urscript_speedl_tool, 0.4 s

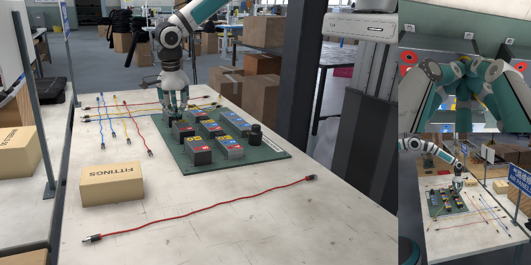R -79 341 998, 5 99 13, 43 -14 89, 5, tips 0 -12 147, 12 -4 148, 5 8 146, -8 9 147, -12 -4 148. Base. Camera 437, 0 39 92, 100 0 0

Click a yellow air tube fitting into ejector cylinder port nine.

speedl(in_tool([0.003, 0.001, -0.019, 0.00, 0.00, 0.00]), a=5)
rq_move(217)
set_thumb([0.000, -0.027, 0.001])
set_index([0.026, -0.008, 0.001])
set_middle([0.025, 0.032, 0.000])
set_ring([-0.016, 0.030, -0.002])
set_little([-0.025, -0.009, 0.000])
set_base([0.000, 0.000, 0.000])
